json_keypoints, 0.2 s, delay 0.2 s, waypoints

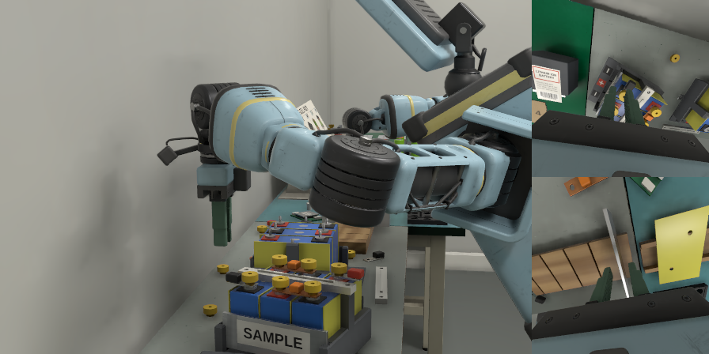R 466 -457 83, 1 1 -100, 16 -99 -1, 29. L 456 404 203, 0 0 -100, 18 -98 0, 16. Base. Camera -34 1432 511, 37 -91 -18, -93 -37 -2
{"right": {"points": [465.1, -458.0, 203.2, 462.0, -432.8, 83.4, 469.7, -481.4, 83.1]}, "left": {"points": [455.4, 404.4, 322.9, 459.1, 386.6, 202.9, 452.5, 421.9, 202.9]}, "base": [0.0, 0.0, 0.000]}

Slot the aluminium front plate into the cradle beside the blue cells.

{"right": {"points": [465.2, -458.4, 193.4, 462.1, -433.2, 73.6, 470.2, -481.8, 73.3]}, "left": {"points": [454.1, 404.7, 322.6, 458.9, 386.4, 202.8, 452.3, 421.7, 202.5]}, "base": [-0.1, -0.2, 0.000]}
